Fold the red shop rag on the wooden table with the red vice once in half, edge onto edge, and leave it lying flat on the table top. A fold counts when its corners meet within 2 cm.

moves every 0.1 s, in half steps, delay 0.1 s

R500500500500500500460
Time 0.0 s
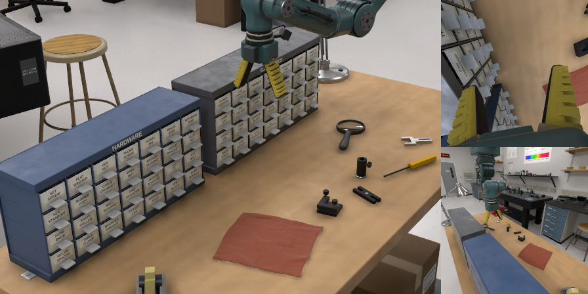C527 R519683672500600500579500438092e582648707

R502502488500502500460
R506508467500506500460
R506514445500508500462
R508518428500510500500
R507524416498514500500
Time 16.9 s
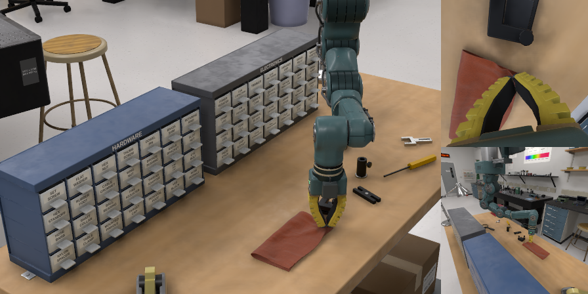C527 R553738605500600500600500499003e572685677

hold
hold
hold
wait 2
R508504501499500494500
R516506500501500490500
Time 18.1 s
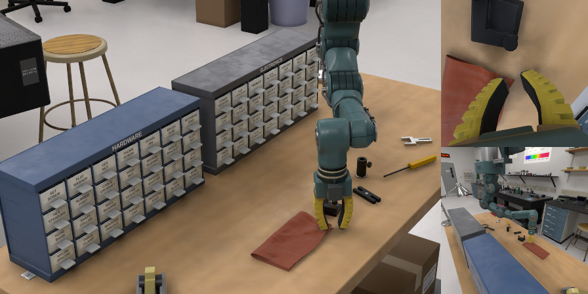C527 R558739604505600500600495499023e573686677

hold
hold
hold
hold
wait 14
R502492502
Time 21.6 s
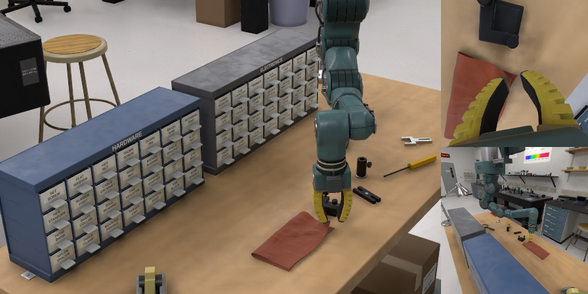C527 R557736605505600500600495499023e573685677

R506524499
R502514502
hold
hold
hold
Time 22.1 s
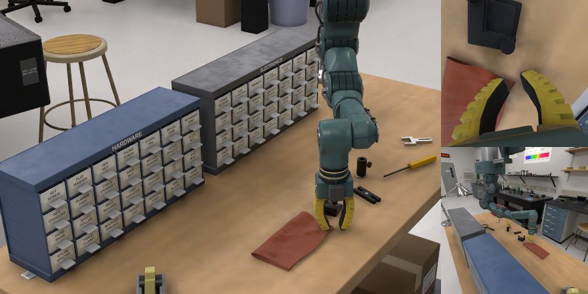C527 R558740605505600500600495499022e573686678

hold
hold
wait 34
R502494502
R504478501
R510458499
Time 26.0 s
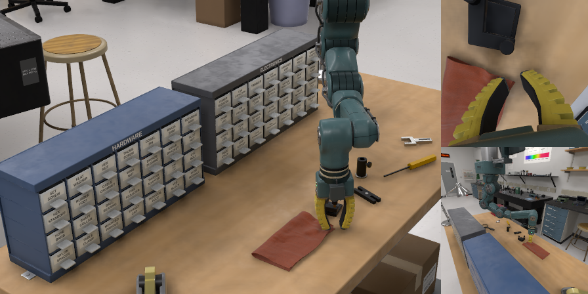C527 R559738605505600500600495499023e573686678

R514446496
R514448496
R512458498
R508476499
hold
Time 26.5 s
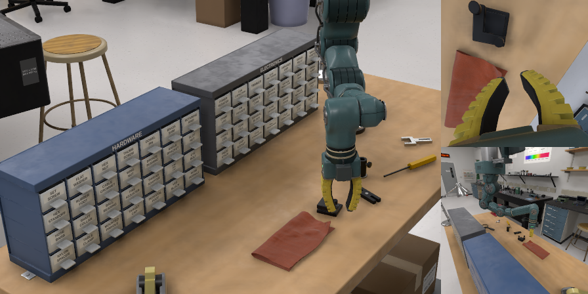C527 R562726605505600500600495499023e573683677

hold
hold
R482510500500496502495
R464520501501490506500
R454526502499486508500
R456528502499486506500
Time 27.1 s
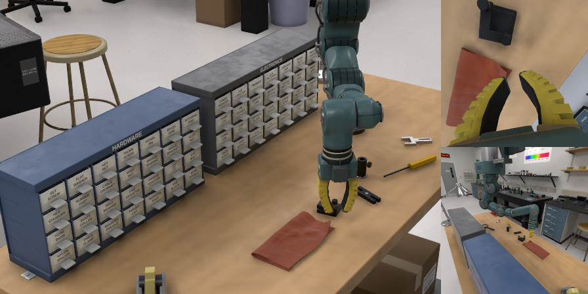C527 R557729605503600500600497504019e573684676

R474538502501492504500
R494544501
R506540501
R506530501
R504516499
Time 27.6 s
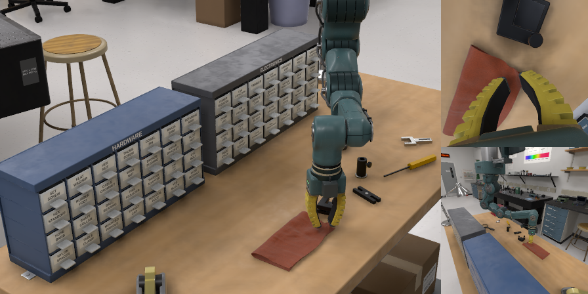C527 R553739605500600501600500509019e572686677

R502506500
Re501488506
hold
hold
R502502502500498500493
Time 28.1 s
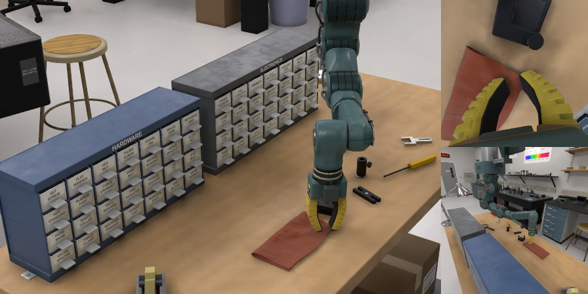C527 R553740605500600500600500509019e572686677

R502504502
hold
hold
hold
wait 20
R502486502
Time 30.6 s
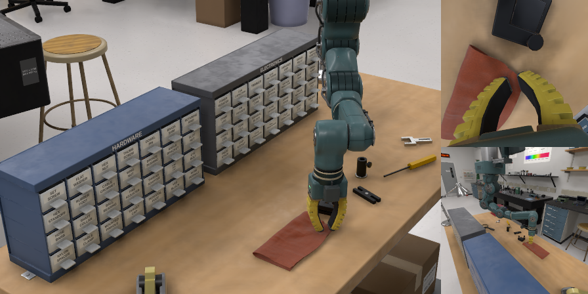C527 R553740605500600500600500510014e572686677

R506468501
R520452497
R532448496
R536450495
R529460494
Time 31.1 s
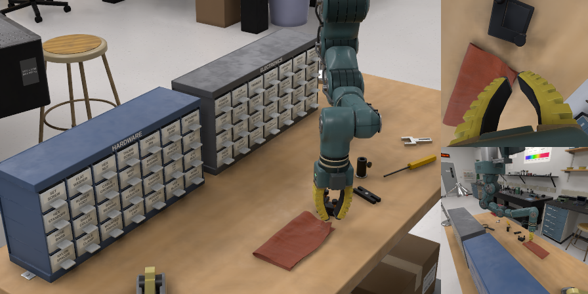C527 R558730604500600500600500510014e574683677

R516478498
R504492499
R500500500
hold
R498502500500500500504
